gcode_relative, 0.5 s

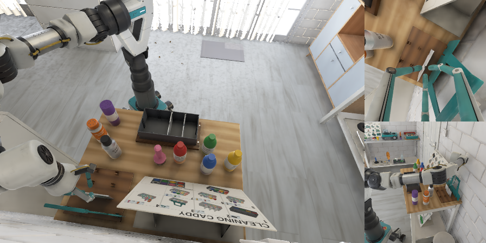R 534 -606 131, 0 0 -100, 56 -83 -1, 20, tips 0 -16 199, 14 8 199, -14 8 199. Base. Camera 839 -474 782, -36 40 -84, 71 70 3

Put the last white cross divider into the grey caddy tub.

G91 G1 X0.1 Y-1.5 Z-10.6 A0.3 B-0.1 C1.0 S19.9
